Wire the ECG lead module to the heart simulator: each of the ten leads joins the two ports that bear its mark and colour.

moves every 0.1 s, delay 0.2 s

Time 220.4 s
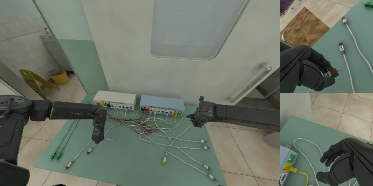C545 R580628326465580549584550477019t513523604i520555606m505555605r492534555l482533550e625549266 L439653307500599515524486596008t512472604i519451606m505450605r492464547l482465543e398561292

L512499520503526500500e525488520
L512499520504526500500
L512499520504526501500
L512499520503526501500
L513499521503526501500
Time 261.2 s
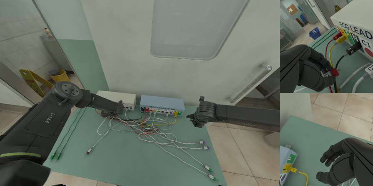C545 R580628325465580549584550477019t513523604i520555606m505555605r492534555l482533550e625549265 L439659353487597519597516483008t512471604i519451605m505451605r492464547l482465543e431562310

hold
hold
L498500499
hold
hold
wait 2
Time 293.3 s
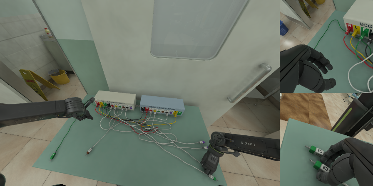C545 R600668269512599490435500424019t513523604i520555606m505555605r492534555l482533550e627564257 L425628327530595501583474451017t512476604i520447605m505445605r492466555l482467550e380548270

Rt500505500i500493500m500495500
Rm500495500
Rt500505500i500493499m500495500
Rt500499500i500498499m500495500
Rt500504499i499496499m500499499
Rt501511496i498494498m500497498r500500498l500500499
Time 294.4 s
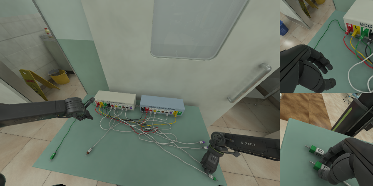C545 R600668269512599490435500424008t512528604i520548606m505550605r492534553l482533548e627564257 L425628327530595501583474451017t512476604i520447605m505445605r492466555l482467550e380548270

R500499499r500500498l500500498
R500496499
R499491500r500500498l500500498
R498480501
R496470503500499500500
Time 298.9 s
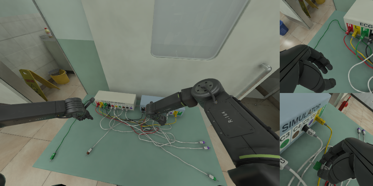C545 R539659337489598518598513487008t513528604i520548606m505549605r492536547l482535543e567560310 L425628327530595501583474451017t512476604i520447605m505445605r492466555l482467550e380548269

hold
hold
Rt502518493m499493497
R502500499
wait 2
R502500504
R503500510500502500500
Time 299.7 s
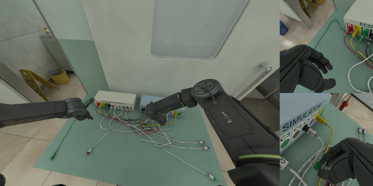C545 R539659337489598518598513487008t512528604i520548606m504549605r492536547l482535543e567561310 L425628327530595501583474451017t512476604i520447605m505445605r492466555l482467550e380548270

R505502520501504500500
R506503528501505500500
R507503531501505500500
R506502529501504500500
R505501524
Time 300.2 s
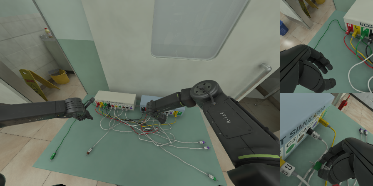C545 R540660344490598519598513484008t512528604i520548606m504549605r492536547l482535543e566563310 L425628327530595501583474451017t512476604i520447605m505445605r492466555l482467550e380548270

R504500519
R503499513
R503499508
hold
hold
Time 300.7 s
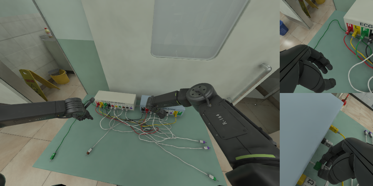C545 R542661352491598520597513481008t512528604i520548606m504549605r492536547l482535543e564565310 L425628327530595501583474451017t512476604i520447605m505445605r492466555l482467550e380548269

hold
hold
hold
hold
hold
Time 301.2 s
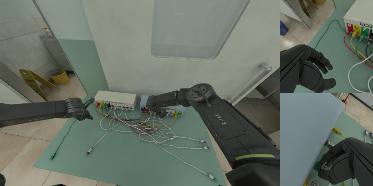C545 R542661353491598520597513481008t511528604i520548606m504550605r492536547l482535543e563566310 L425628327530595501583474451017t512476604i520447605m505445605r492466555l482467550e380548270

R500499500500502500500t504522491i498488495m500490495
R500499501500504500500t506535480i496481491m500483491r499500501l500500501
R500499502499505501500t509543469i495475486m499478486r499500500
R500499504499506501500t509543469
R500499505499506501500m500477485r500501499
R500500506499506500500i494474485l500500499
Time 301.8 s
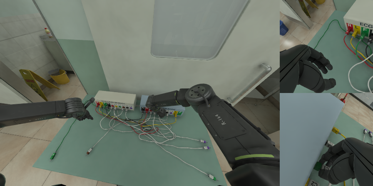C545 R542661353491598520597513478007t511529604i521547605m504550605r491536548l482535543e563566310 L425628327530595501583474451017t512476604i520447605m505445605r492466555l482467550e380548270

R501500506500505500500
R501500507500505500500
R501499508
R501499508
R501499507
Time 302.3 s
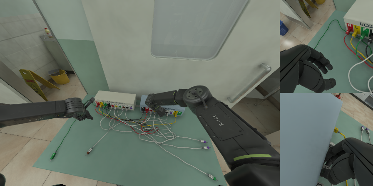C545 R542661356492598519595513470006t509530603i520547605m505550605r491536547l481535543e560569310 L425628327530595501583474451017t512476604i520447605m505445605r492466555l482467550e381548270

hold
hold
hold
Rt513542470m499476485
hold
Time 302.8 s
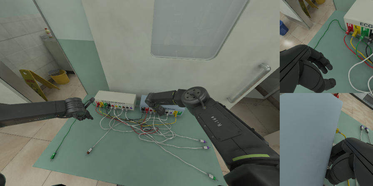C545 R542661357492598519594513469006t509530603i520548605m505550605r491536547l481535543e559569310 L425628328530595501583474451017t512476604i520447605m505445605r492466555l482467550e381548271

Rt510535480i495480490m499481489
R501499502t503513495i498493497m500493497
R502500501500499500500t499500500i500501500m499500500
R502500499501497500500t499499500i499501500m499501500
R502500496501496500500t500498500i500501500m499501500
R501500495501494500500t501498500i500502500m500502500
R501499495501494500500t502495500i500506500m500505500r500499501l500500501
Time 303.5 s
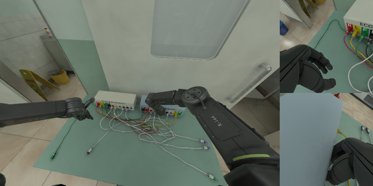C545 R542661357492598519595513470010t508528604i520550606m505552605r491536547l481535543e560569310 L425629327530595500583474451017t512476604i520447605m505445605r492466555l482467550e381548270

R502496496501495500500t503495501
R502491495501496500500t503497501m501502500r500498505l501498504
R501482488501496500500i500501500m501499500r500499503l501498505
R500472480501496500500t502501500r500499506
R498463468500496500500m500499500
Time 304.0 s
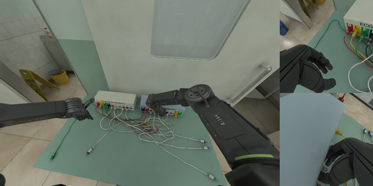C545 R542659355491598520596514477020t511523604i520555606m505556605r492534550l482533546e563565310 L425628327530595501583474451017t512476604i520447605m505445605r492466555l482467550e380548269

R495457459500497500500r500499504l500500501e516453502
R493455453r500500502l500500501e510449500
R493456452l500500501e502448499
R495464460e498457498
R497474471l501500501e495469498
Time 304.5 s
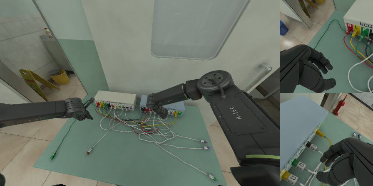C545 R540645343490597521597514482019t513524604i520555606m505555605r492534555l482533549e569552311 L425628327530595501583474451017t512476604i520447605m505445605r492466555l482467550e380548269

R499485483 L501499499
R500493491
hold
hold
hold
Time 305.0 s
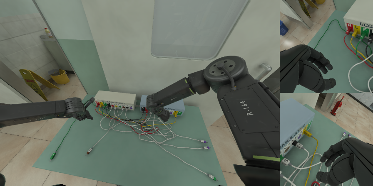C545 R539637334490597520597514481019t513524604i520555606m505555605r492534555l482533550e569540310 L425628327530595500583474451017t512476604i520447605m505445605r492466555l482467550e381548270

B500500499
B498496492
B495489479
B491481463
B488474449
B484468437
B482464430
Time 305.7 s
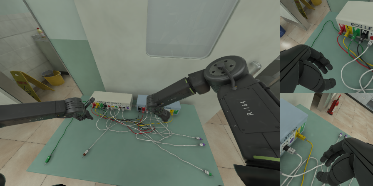C545 R540637333491598520597513481019t513524604i520555606m505555605r492534555l482533550e571539309 L426629327531595500583474451017t512476604i520447605m505445605r492466555l482467550e383548269

B480462425
B480462424
B481464427
B484467434
B486472444
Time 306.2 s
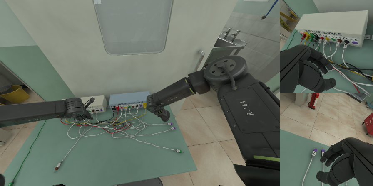C545 R539637333490597520597514481019t513524604i520555606m505555605r492534555l482533550e568539309 L425628327530595500583474451017t512476604i520447605m505445605r492466555l482467550e380548269

B489478456
B493485470
B497493486
hold
hold
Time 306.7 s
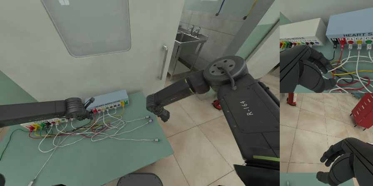C545 R538637334490597520597514481019t513524604i520555606m505555605r492534555l482533550e567539310 L425628327530596501583475451017t512476604i520447605m505445605r492466555l482467550e379548270

hold
hold
R503499498
hold
hold
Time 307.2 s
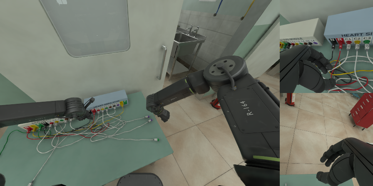C545 R539637333490598520597513481019t513524604i520555606m505555605r492534555l482533550e569539310 L425628327530595500583474451017t512476604i520447605m505445605r492466555l482467550e381548269

hold
R505499498501500501500 L505500498500501500500t501501500i500498500m500499500
R512497497502501503500 L511501497501503501500
R526495494504502506500 L524504494501507502500
R539492491506504509500 L537507492502511502500
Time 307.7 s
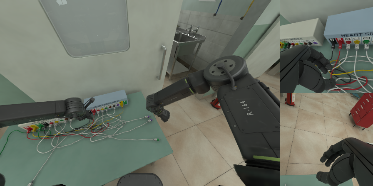C545 R539637333490597520597514481019t513524604i520555606m505555605r492534555l482533550e569539310 L425628327530595500583474451017t512476604i520446605m505445605r492466555l482467550e381548269

R554489488509505512500e569488473 L551510489502515503500
R564488485511507514500e590499458 L561512488503518503500
R569487484512507516500e603513440 L569514485503521504500
R570487484513507516500e603526424 L573515484504522504500
R565487485513507514500e592531415 L575516484504522504500
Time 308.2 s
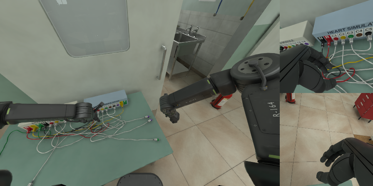C545 R554634331480594529594527478019t513524604i520555606m505555605r492534555l482533550e588536303 L439631324527596499576478439019t513477604i520445605m505445605r492466555l482467550e386549279

R557488486512506512500e571532417 L574516484505522503500
R544491489509505508500e548526432 L573516484505522502500e564513547
R531494492507503505500e529519451 L572516484505522502500e575504546
R517496495504502503500 L572516484505523502500e584496543
R508498497 L573516484505523502500e590494536
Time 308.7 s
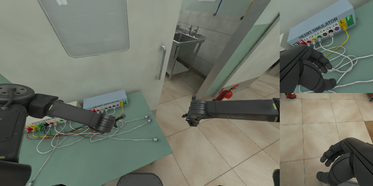C545 R576629326467583545585547477019t513524604i520555606m505555605r492534555l482533550e621546273 L466638319521598497556486418019t513477604i520445605m505445605r492466555l482467550e404554299

L572516484505523502500e587502525
L572515484505522501500e577508516
L571516483505522501500
L571517483505522500500
L565520484505520500500
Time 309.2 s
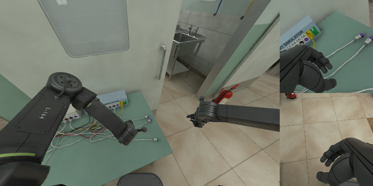C545 R580628325465580548583550477019t513524604i520555606m505555605r492534555l482533550e625548265 L494644313517599498529493405019t513477604i520445605m505445605r492466555l482467550e437554312

L558522487504517500500e541535493
L545523491503513500500e524540491
L532523494502509500500e510542490
L519520496e502535491
L509515498501502499500e497527493
